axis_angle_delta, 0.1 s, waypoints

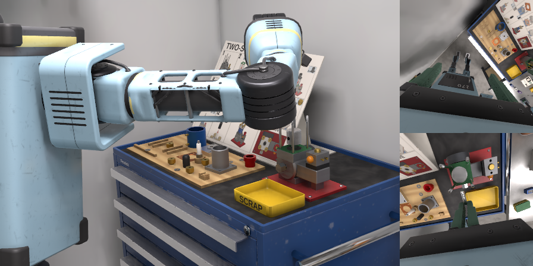R 311 -509 160, 0 0 -100, -56 -83 0, 7. L 361 -10 478, 0 0 -100, 0 -100 0, 110. Base. Camera -997 -889 558, 88 37 -29, 37 -93 -6

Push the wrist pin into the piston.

right position: 0.1 0.0 -1.7; gripper: 0.0
left position: 0.0 0.0 0.0; rotation: -0.48 0.88 -0.02 0.2
base: -0.1 -0.1 0.0
